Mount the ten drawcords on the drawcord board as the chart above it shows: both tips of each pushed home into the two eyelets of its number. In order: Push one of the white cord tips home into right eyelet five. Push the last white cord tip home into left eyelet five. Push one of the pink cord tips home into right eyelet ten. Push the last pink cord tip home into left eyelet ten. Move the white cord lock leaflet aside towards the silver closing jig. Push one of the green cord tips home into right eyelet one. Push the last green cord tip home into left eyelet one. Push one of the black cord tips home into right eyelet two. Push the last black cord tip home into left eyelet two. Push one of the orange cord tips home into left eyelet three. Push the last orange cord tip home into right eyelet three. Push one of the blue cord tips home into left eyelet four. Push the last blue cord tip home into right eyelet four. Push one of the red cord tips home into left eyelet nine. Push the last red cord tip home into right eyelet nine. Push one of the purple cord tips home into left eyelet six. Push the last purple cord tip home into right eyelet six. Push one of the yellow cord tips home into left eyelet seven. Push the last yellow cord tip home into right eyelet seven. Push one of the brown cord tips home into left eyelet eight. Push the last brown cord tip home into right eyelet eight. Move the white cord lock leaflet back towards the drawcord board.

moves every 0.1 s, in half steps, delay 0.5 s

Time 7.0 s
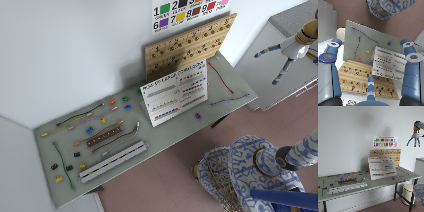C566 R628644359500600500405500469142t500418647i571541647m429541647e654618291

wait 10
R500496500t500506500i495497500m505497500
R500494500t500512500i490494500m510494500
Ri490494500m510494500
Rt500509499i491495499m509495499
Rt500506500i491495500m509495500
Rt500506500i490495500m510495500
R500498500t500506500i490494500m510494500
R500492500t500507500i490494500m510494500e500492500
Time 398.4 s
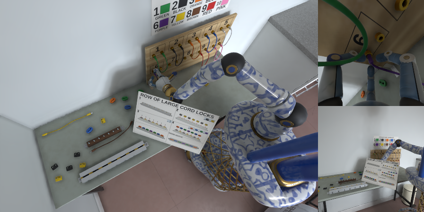C566 R502724396454533582517594472027t500479633i518510633m481511633e579637354

R534550487455524509500e521504535
R534550487447534514500e524504537
R532546485446542516500e524506537
R532542485445548514500e526508537
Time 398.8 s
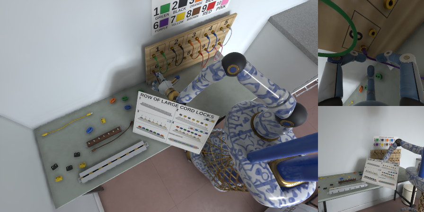C566 R508728390455538581518593467026t500479633i518510633m482510632e580636354

R536530487449550510500e527504534
R539518488452550505500e529500532
R543504490457550498500e531498532
R547494493460548492500
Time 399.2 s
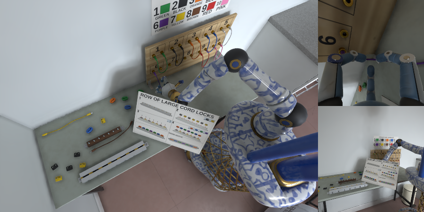C566 R515738387466560573501577437026t500479633i518510633m482510632e585637361

R549490493464546487500
R549488493468546487500
R544488494473544484500
R538490496478538485500
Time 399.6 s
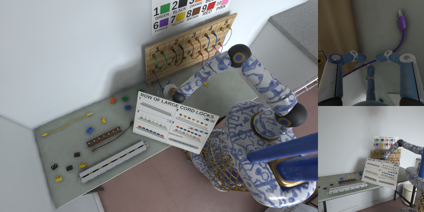C566 R523745383486582556470550419026t500479633i518510633m482510632e590638368

R528494496484528488500
R518496499491516491500
R510498501495508495500
hold
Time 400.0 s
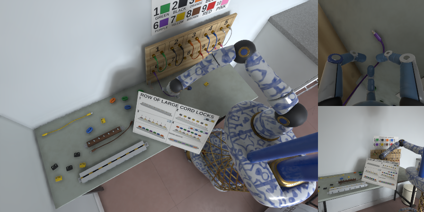C566 R534743381509593535446534423026t500479633i518510633m482510632e595638373

hold
hold
R500502500502500498500
R502510502505500493500
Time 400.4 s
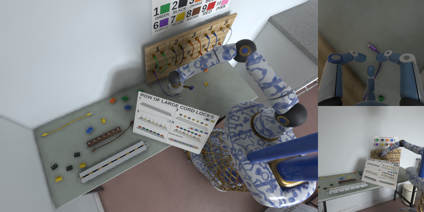C566 R539742380521595523435531430026t500479633i518510633m482510632e596640374

R505520503512500488500e476524487
R507534505520502483500
R509546505525504478500
R509544505521502481500
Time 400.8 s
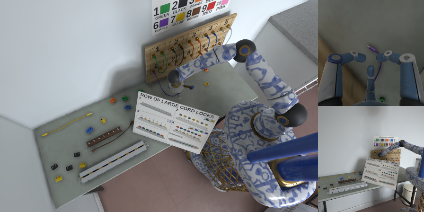C566 R540742380521595523435531431026t500479633i518510633m482510632e595640374

R507536505514500488500
R507526505507500493500
R505520503
R502514502
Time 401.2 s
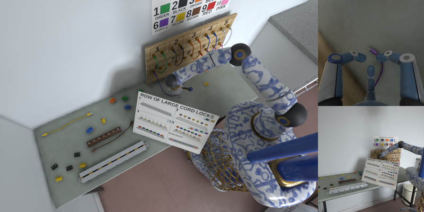C566 R541747381531590532438544435026t500479633i518510633m482510632e588647369

R502510502
hold
hold
Ri499500500
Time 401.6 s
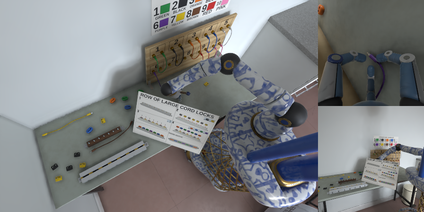C566 R543754383539583539442555440026t500479633i518510633m482510632e583653366

hold
hold
R500500502
R499498504t500503500i498499500m502499500
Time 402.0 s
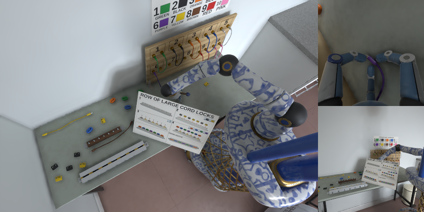C566 R543756383539583539442555440026t500479633i518510632m482510632e583654366

R498500502t500505500i496498500m504498500
R500504500
R500506500t500504500i496498500m504498500
R500506500t500504500i496498500m504498500
R502508502t500504500i496498500m504498500
R502508502t500504500i496499500m504499500
R502508502t500499500i496499501m504499501
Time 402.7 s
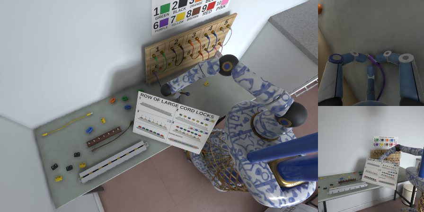C566 R543756383539583539442555440020t500483633i516509632m484509632e583654366

Rt500499500i500501500m504499500
R502500502t500502499i497500498m502500498
R502490502500500502500t500504498i495500497m504500497
R498472502493500507500i494499496m504499496
